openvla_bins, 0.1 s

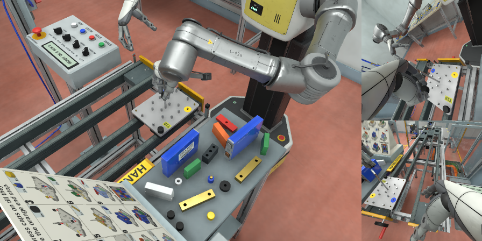R -146 -315 1081, 49 68 54, -74 66 -15, 104, tips 9 -10 133, 25 112 135, 7 113 135, -11 113 131. L -50 -87 886, -20 64 74, 17 77 -62, 12, tips 16 -35 134, 26 -65 136, 6 -63 135, -11 -46 60. Base. Camera 815, 0 -63 -78

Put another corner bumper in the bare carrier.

128 128 128 128 128 128 255 128 128 128 128 128 128 128 128 128 128 128 128 112 126 137 128 128 128 0 128 128 127 128 129 127 128 129 127 128 128 128 128 128 128
